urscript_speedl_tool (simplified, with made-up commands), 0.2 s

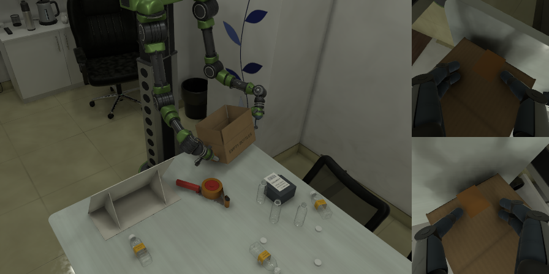R 57 1281 1463, 25 66 71, -81 -26 52, 64, tips 0 -40 145, 12 42 146, -12 40 146. L 261 1281 1716, -64 67 -39, 69 28 -66, 73, tips 0 46 146, 12 -44 147, -12 -44 147. Base. Camera 2131, 1 62 78, 100 -2 0

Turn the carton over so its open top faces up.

right: speedl(in_tool([0.035, -0.016, 0.033, -0.36, -0.04, 0.38]), a=5)
right: rq_move(114)
right: set_thumb([0.000, 0.000, 0.000])
right: set_index([0.000, 0.000, 0.000])
right: set_middle([0.000, 0.000, 0.000])
left: speedl(in_tool([0.034, 0.017, 0.032, 0.36, -0.02, -0.37]), a=5)
left: rq_move(111)
left: set_thumb([0.000, 0.000, 0.000])
left: set_index([0.000, 0.000, 0.000])
left: set_middle([0.000, 0.000, 0.000])
set_base([0.000, 0.000, 0.00])
